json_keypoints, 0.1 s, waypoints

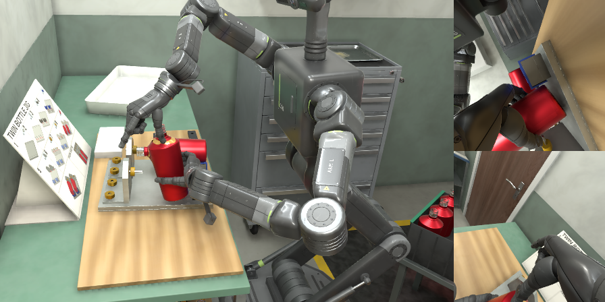R 520 123 228, 16 11 -98, 87 45 19, 76, tips 17 -17 120, 16 105 124, 6 44 74, -10 40 66, -22 39 59. L 445 77 99, 72 -62 -30, 66 75 4, 69, tips 12 0 124, 21 -84 125, 4 -84 127, -12 -86 122, -28 -88 109. Base. Camera 554 1194 762, -21 -86 -46, -98 21 5
{"right": {"points": [500.6, 109.9, 345.6, 478.4, 100.8, 218.5, 562.1, 144.5, 237.3], "thumb": [16.7, -16.7, 119.8], "index": [15.6, 105.3, 123.8], "middle": [6.3, 43.6, 74.0], "ring": [-9.5, 40.5, 66.0], "little": [-21.5, 38.6, 59.5]}, "left": {"points": [358.3, 152.2, 134.7, 474.5, 110.7, 100.3, 415.1, 43.9, 96.8], "thumb": [11.7, 0.1, 124.5], "index": [21.0, -84.1, 125.5], "middle": [3.9, -84.4, 126.8], "ring": [-12.3, -85.7, 122.5], "little": [-28.4, -87.6, 108.5]}, "base": [0.0, 0.0, 0.000]}

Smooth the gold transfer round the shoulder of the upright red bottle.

{"right": {"points": [499.9, 93.8, 340.3, 481.1, 84.5, 213.3, 561.5, 128.3, 232.6], "thumb": [3.7, -13.7, 119.8], "index": [14.7, 105.5, 123.7], "middle": [6.3, 43.7, 74.1], "ring": [-9.5, 40.6, 66.1], "little": [-21.3, 38.9, 59.0]}, "left": {"points": [357.8, 155.4, 133.2, 469.0, 108.2, 98.7, 419.2, 52.2, 96.1], "thumb": [16.4, -40.2, 121.4], "index": [20.4, -64.0, 123.5], "middle": [4.3, -71.8, 124.7], "ring": [-12.5, -79.9, 121.4], "little": [-26.7, -86.4, 109.7]}}
